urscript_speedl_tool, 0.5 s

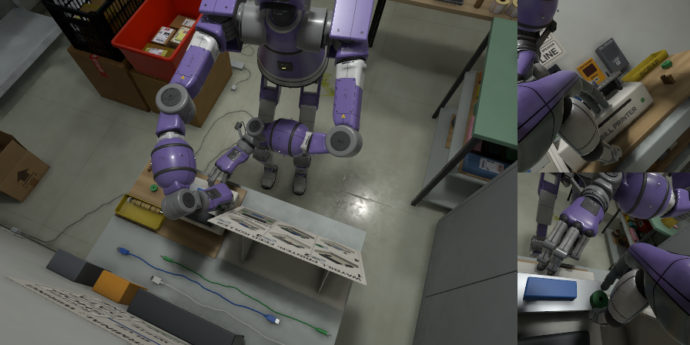R -179 977 387, 1 100 0, 78 -1 62, 18, tips 15 23 124, 15 70 126, 6 43 74, -10 41 66. L -198 1034 496, -36 85 -39, 58 53 62, 60, tips 15 -10 124, 24 -85 125, 7 -85 126, -10 -40 66. Base. Camera 1086, -5 89 45, 100 6 0

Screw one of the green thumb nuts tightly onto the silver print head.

speedl(in_tool([-0.001, -0.001, -0.001, 0.00, -0.01, 0.00]), a=5) # right
rq_move(225) # right
set_thumb([0.001, 0.010, -0.001]) # right
set_index([0.000, -0.011, 0.000]) # right
set_middle([0.000, 0.000, 0.000]) # right
set_ring([0.000, 0.000, 0.000]) # right
speedl(in_tool([0.000, 0.000, 0.000, 0.00, 0.00, 0.00]), a=5) # left
rq_move(98) # left
set_thumb([0.000, 0.000, 0.000]) # left
set_index([0.000, 0.000, 0.000]) # left
set_middle([0.000, 0.000, 0.000]) # left
set_ring([0.000, 0.000, 0.000]) # left
set_base([0.000, 0.000, 0.000])
